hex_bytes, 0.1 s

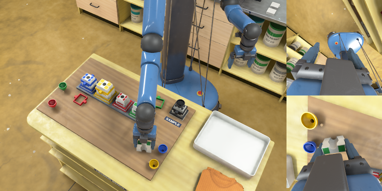R 1 1137 582, -2 100 -10, -99 0 14, 66. L 498 1081 1014, 0 100 0, -100 0 -8, 94. Base. Camera 1188, 0 80 60, 100 0 0

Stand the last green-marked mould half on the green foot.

7727C676882E7EB85A5B7800800800800800800000800800800
